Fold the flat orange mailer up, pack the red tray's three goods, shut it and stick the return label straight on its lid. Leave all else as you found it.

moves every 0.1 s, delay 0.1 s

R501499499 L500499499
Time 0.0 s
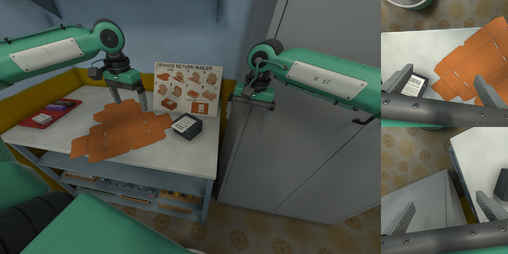C542 R547587348500600500408500540110e613543285 L444577356500600500409500541110e364539312

R501498499 L500497499
R500494498e499496501 L501493498e501494501
R500488498e499490501 L501488498e501488501
R500482498e499484501 L501483498e501482501
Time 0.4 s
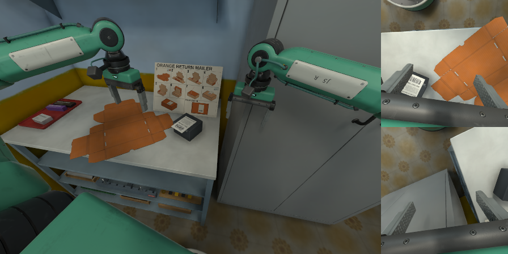C542 R547586348500600500408500540110e613544284 L444576356500600500409500541110e364540311

R501479498e499481501 L500479498e501479501
R501475499e499478501 L500475499e502477501
R501474499e498478501 L500474499e502477502
R500475499e498479501 L501475498e502477502
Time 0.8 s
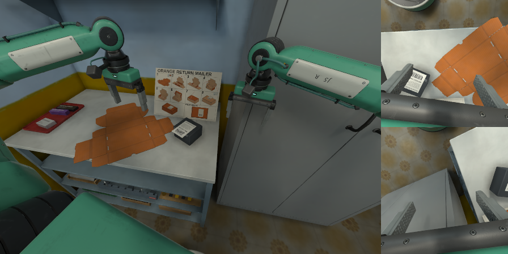C542 R547585348500600500408500540110e613544285 L444575356500600500409500541110e364540312

R500477498e499480501 L501477498e501478501
R500480498e499481501 L501479499e501479501
R501480499e499481501 L501479499e501479501
R501480499e499482501 L500480498e501480501
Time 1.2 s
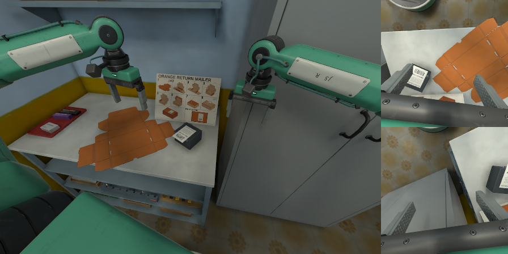C542 R547585348500600500408500540110e613544285 L444575356500600500409500541110e364540312

R500481498e499482501 L500481498e501480501
R500480498e499481501 L500479498e501480501
R501479498e499481501 L501479499e501479502
R501479498e499481501 L501479499e501478502
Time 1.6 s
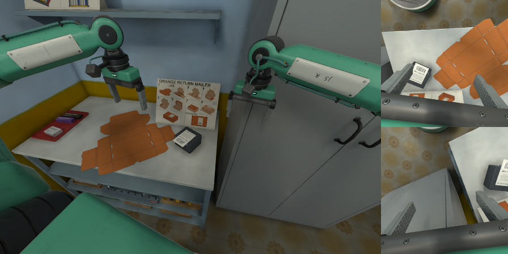C542 R547585348500600500408500540110e613544284 L444575356500600500409500541110e364540311

R501478499e499480501 L501477498e501477501
R500477499e498479501 L501476498e501477501
R500478498e499480501 L500478498e501478501
R500479498e499480501 L500479498e501478501
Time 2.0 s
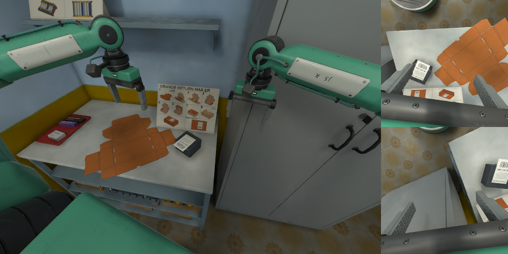C542 R546585348500600500408500540110e613544284 L444575356500600500409500541110e364540312

R501477499e499479501 L501477499e501477502
R501477499e499479501 L501476499e502477502
R501478498e499479501 L501477498e501477501
R501481498e499481501 L500481498e501479501
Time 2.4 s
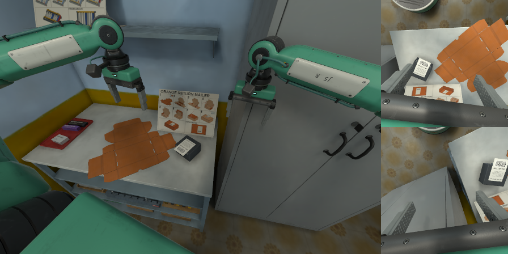C542 R547585348500600500408500540110e613544284 L444575356500600500409500541110e364540312

R500484498e500483501 L500485498e500481501
R500490498e499490502 L500490498e501487501
hold
L501498499
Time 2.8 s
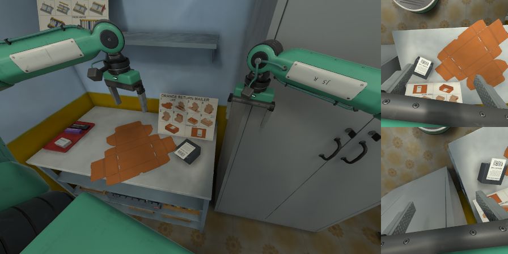C542 R546587348500600500408500540110e613544285 L444577356500600500409500541110e364540312

hold
hold
hold
hold
B501505501
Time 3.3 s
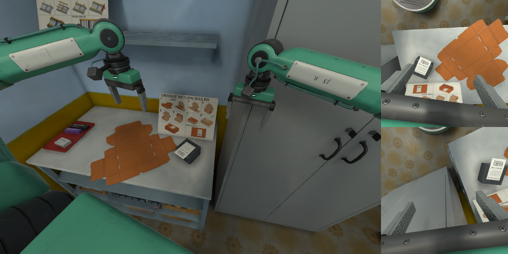C542 R546587348500600500408500540110e613543284 L444577356500600500409500541110e364539311

B502513504
B504523506
B505531509
B507539511
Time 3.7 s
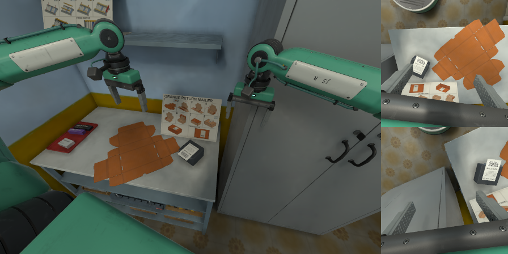C541 R546587348499600501408499540110e613543284 L444576356499600500409499541110e364539312

B508545513
B509551514
B509557516
B510561517
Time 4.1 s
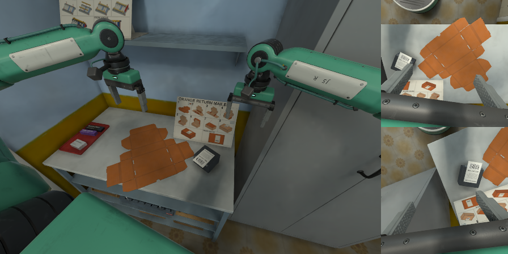C542 R546587348500600500408499540110e612543285 L444576356500600500409500541110e363539312

B510564518
B510565518
B510565518
B511566519
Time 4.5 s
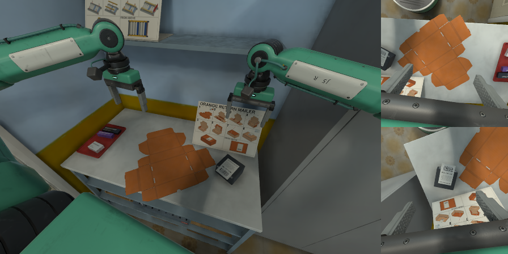C542 R546587348500600500408500540110e617543281 L444577356500600500409500541110e368539310

B510563518
B510561517
B509556516
B509551515
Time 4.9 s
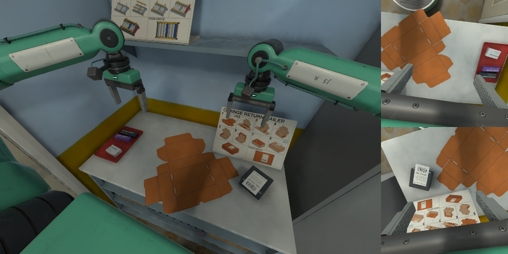C542 R547587348500600500408500540110e617543281 L444577356500600500409500541110e368539310

B508545513
B506537510
B505529508
B503520506
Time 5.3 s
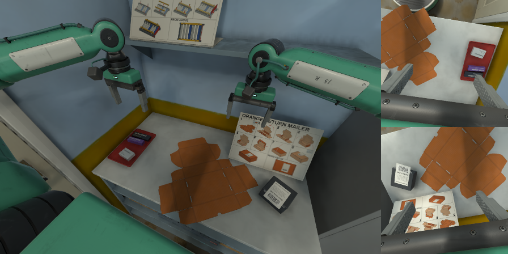C542 R547587348500600500408500540110e616543282 L445577355500600500409500541110e366539310

B502511504
hold
hold
hold
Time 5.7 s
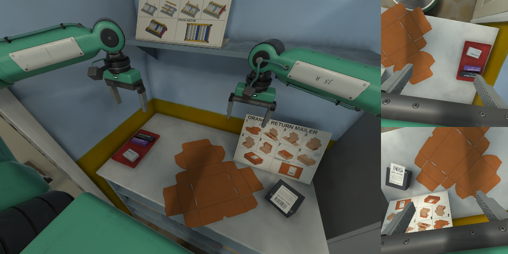C542 R547587348500600500408500540110e614543284 L445576355500600500409500541110e365539311

hold
hold
hold
hold
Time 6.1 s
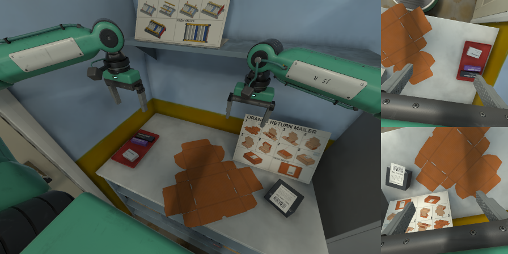C542 R546587348500600500408500540110e613543284 L444577356500600500409500541110e364539311

hold
R503509498500498500460 L507510495500498500460
R505520498500495500460 L512523491500495500460
R507534499500492500460 L519538488500492500460e504509510
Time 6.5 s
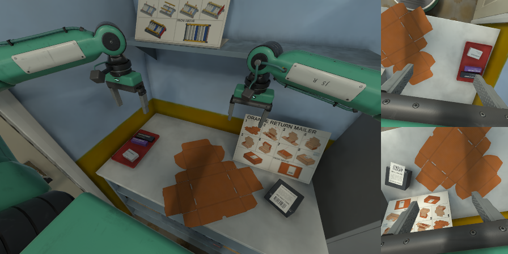C542 R547589348500600500408500538084e613544285 L446580355500600500408500539098e364540312

R510544499500490500460 L524548485500490500460e508512515
R512551498500489500460 L527555482500489500460e512510518
R512552498500489501460 L528554482500489500460
R511554497501488501471 L528555481501489500471e520508524
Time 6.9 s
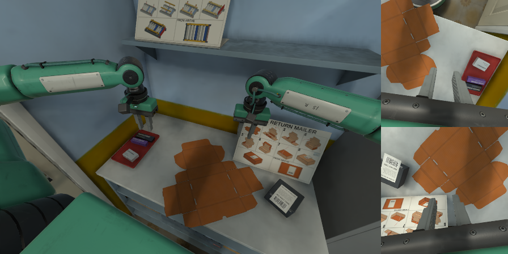C542 R551609348500600500403500524018e617554284 L456601349499600500403499525019e367543317

R512553498501488500500 L527554482501489499500e522511525
R512552498500488500500 L527555482500489499500e528509528
R511552499500488500500 L527555483500489499500e534507530
R511553499501488500500 L528555483500489500500e538509532
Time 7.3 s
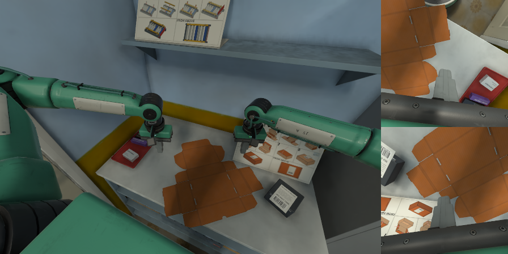C542 R556633348500600500400500506000e620567282 L467626342499600500400499508000e377547328

R512553498501488500500 L528555482501488500500e542515532
R512553498500489500500 L527555483501488500500e543521530
R511553498500489500500 L527555483500489499500e545526527
R510553498500489500500e497515498 L527556483500489499500e541540522
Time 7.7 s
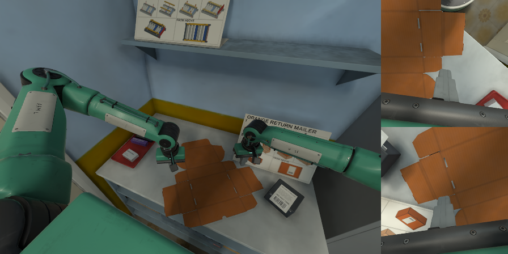C542 R561657348500600500401500488000e620578280 L479650335499600500400499491000e394553342

R509553498501490500500e493526499 L526556484501489500500e538549518
R506551499501493500500e491534497 L520558488501491500500e534547512
R503551498500496500500 L515559491501494499500e530543506
R501542499 L508554495e522536502
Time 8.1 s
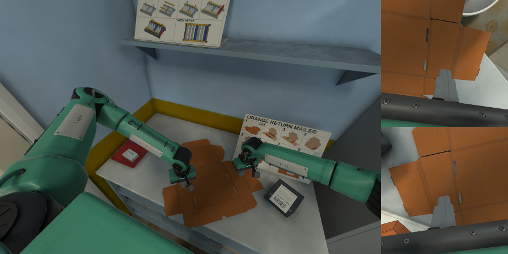C542 R564680347500600500403500475000e618590279 L489676329499600500403499476000e410571349

R500532499 L502545498e515528500
R499522499 L499531500
R499514499 L499519500
R500506499 L500508500
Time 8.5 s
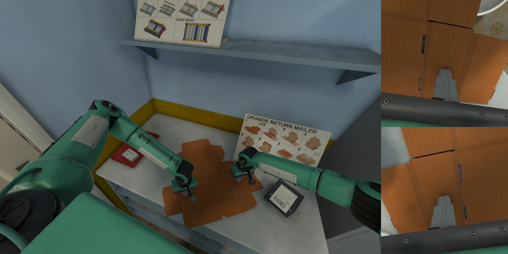C542 R564693347500600500403500475000e613598279 L491693328500600500403500475000e417583350

hold
hold
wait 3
R500498498
L500498498
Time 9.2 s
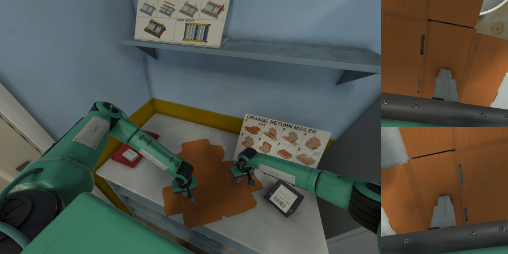C542 R564694347500600500403500475000e613599279 L491694328500600500403500475000e418585349

R501498498
L500499499
hold
hold
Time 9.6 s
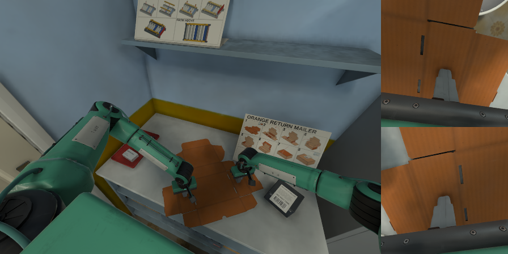C542 R564694347500600500403500475000e613599279 L491694328500600500403500475000e418585349

R500501499 L500501499
R499502498 L500503499
R497501495500503500500 L496502502500503500500
R494499490500507500500 L491500506500506500500e489500497
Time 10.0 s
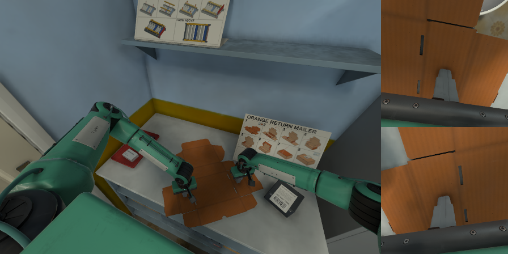C542 R564695347500600500403500475000e613599279 L490695328500600500403500476000e418585349

R492499486500509500500 L487500509500508501500e483502495
R490499484500510500500 L485500511500510500500
R488499483500511500500 L484500512500512500500
R487499481500512500500 L483500513500512500500e485498495
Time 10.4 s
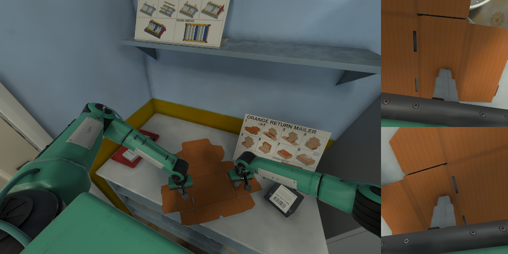C542 R560695341500600500401500489000e614600278 L485695333501600500401500489000e412585348

R486500480500513500500 L484500514500513500500e483502493
R484500479500513500500 L484500515501513501500
R483499479500513500500 L485500515501513501500
R482499479500514500500 L486500515500514500500
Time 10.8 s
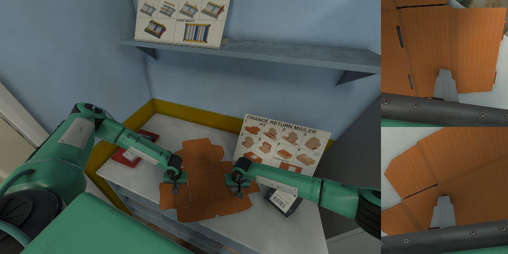C542 R554695333500600500400500508000e616602276 L478695339500600500400500508000e405584345

R482499480500513500500 L487500514500513500500e490498496
R481499481500512500500 L488500514500513500500e488503494
R481499482500512500500 L490500512500512500500e492502496
R483499484500511500500 L492500511500510500500
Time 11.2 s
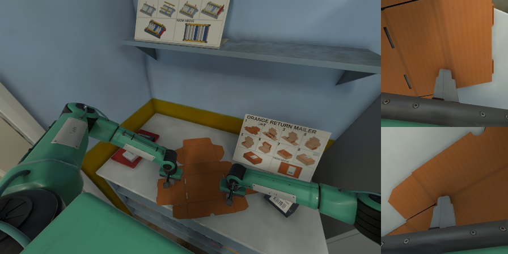C542 R546695326500600500403500525000e615604275 L473695345500600500403500526000e399582344

R486499486500509500500 L493500510501509501500
R489498489500507500500 L495498507501507501500
R493489491500504500500 L498489502500504500500
R498479490 L501479493
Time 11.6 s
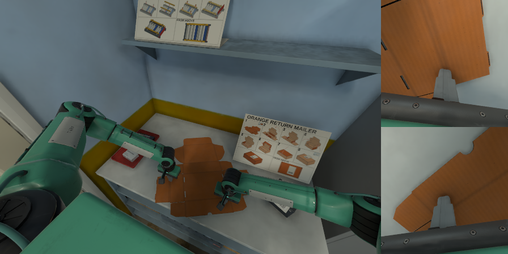C542 R540694319500600500408500540000e614607275 L470694349500600500408500539000e398581343

R502478474 L505478472
R504485455 L508485452
R505490445 L509491441e505507501
R504493446 L509494442e509509503
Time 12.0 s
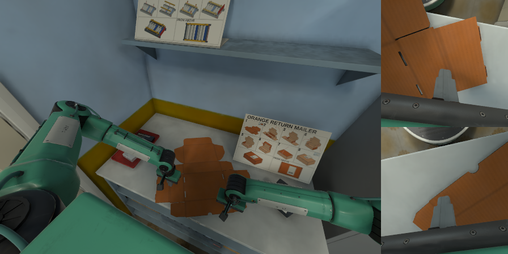C542 R540686306500600500408500540000e620604271 L472687335500600500408500540000e395579342

R503496456 L507496454e508509503
R502498469 L504498467
R501499483 L502499483
hold
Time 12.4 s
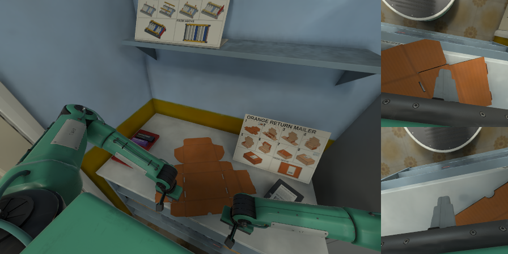C541 R541685290500600500408500540000e626605265 L475686318500600500408500540000e398583343

L500499499
hold
hold
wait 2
R501500499
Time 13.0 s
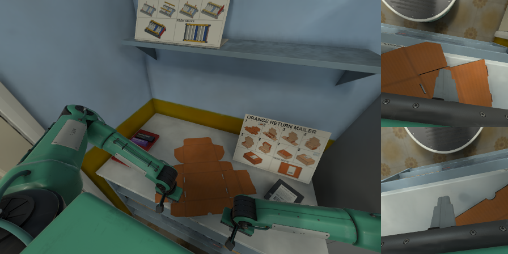C542 R541685289500600500408500540000e626605264 L475686318500600500408500540000e398584343

hold
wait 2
R502500509500497500500 L502500503500497500500
R505501522500494500500 L503501508500494500500
R509503536500491501500 L504502515500490500500
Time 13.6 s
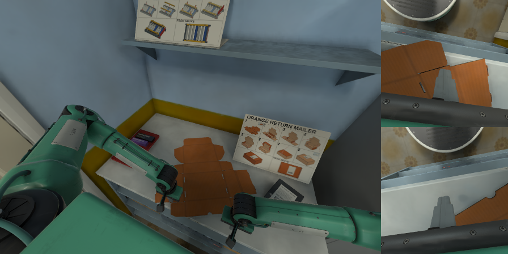C541 R542685292500600500407500537000e626605265 L475686319500600500407500537000e398584343

R512504546500488500500 L505503520500487500500
R513503553501487500500 L506505524500483500500
R513503555501486500500 L507505527500481500500e505502502
R514503555500486500500 L506505527501481500500e507501503
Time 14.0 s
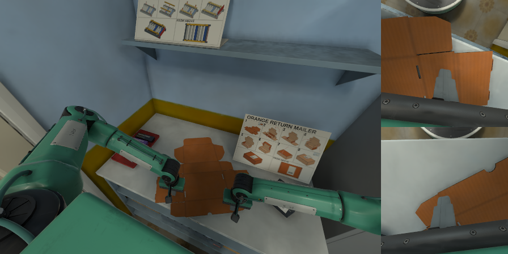C542 R547687313500600500402500520000e623600270 L477688328500600499401500516000e398585342

R514503555500486500500 L506505526501483500500
R514503554501486500500 L505508518500487500500
R512504550501487500500 L503510511500492500500
R509509536501490500500 L502510505
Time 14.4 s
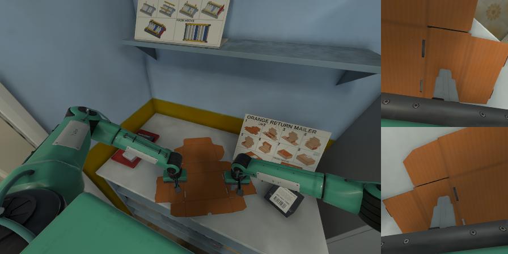C542 R553689337500600500400500499000e616597278 L479692338500600499400500493000e401586343

R505514520501494500500 L500510500501499500500
R503515507 L500509498
R501514501500499500500 L500507498
R500508499 L501506499
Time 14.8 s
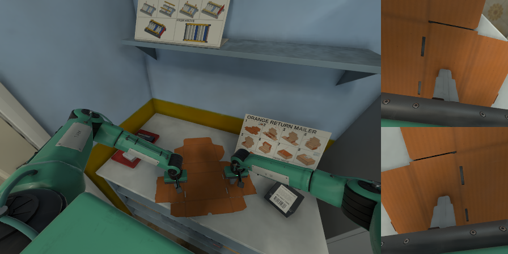C542 R555695345500600500400500492000e610600282 L480695339500600500400500491000e402588343

hold
hold
L501504499
R500502498500501500500 L500503499
R498501493500503500500 L498502501500504500500
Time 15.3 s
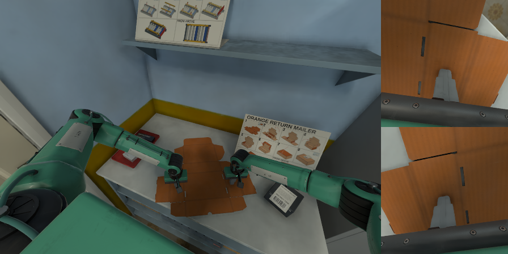C541 R555696346500600500400500492000e609601282 L480695340500600500400500491000e403589344

R495501486500506500500 L494502504500507500500
R491501479500510500500 L491502506500509500500
R488501476500511500500 L489502508500511500500e497494500
R487501474500512500500 L488502509500513500500e498492501
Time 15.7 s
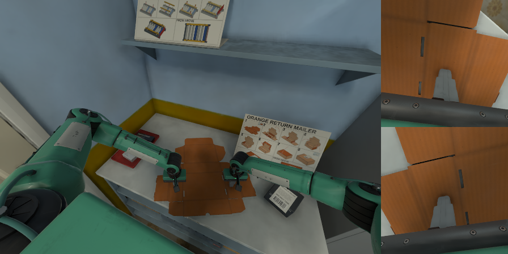C542 R553695341500600500400500501000e611601280 L478695341500600500400500500000e400587343

R486501473500513500500 L488502509500513500500
R485501473499514500500 L489502510501513501500
R485501474499514500500 L490502509501514501500
R485501475500512500500 L491502508500513500500
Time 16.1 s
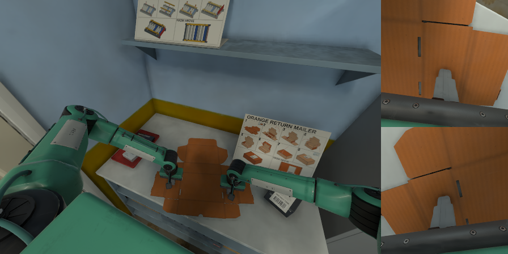C541 R547695331500600500402500520000e613603278 L474695345500600500402500519000e399584343

R485501476500511500500 L492502508500512500500
R486501480500510501500 L494502507501510501500
R488500484500508501500 L496500506501509501500
R493491489499505500500 L498491502
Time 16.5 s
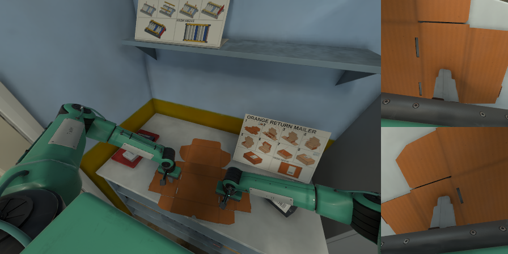C541 R542695322500600501406500535000e614605276 L471695348501600500406501534000e397582343

R498481490 L500481494
R502478476 L503479473500500500500e496492499
R504483457 L506484453e499497500
R505489447 L508490443e503507500
